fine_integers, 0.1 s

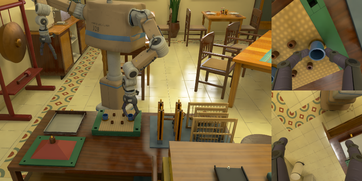R 345 -303 328, -1 -1 -100, 0 100 -1, 126, tips 0 -74 146, 0 74 147. L 343 378 71, 0 0 -100, -2 100 0, 30, tips 0 24 145, 0 -22 146. Base. Camera 1290 1042 854, -74 -49 -47, -55 84 -1
34542,-30297,32842,1,-31365,85,12610,0,-7440,14611,0,7366,14673,34262,37770,7077,-369,31403,51,3000,0,2413,14549,0,-2247,14597,0,0,0

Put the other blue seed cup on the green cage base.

34528,-30287,32845,2,-31364,79,12610,0,-7436,14613,0,7360,14675,34048,37800,6905,-356,31440,48,1496,0,1367,14248,0,-679,14109,-2,-4,1
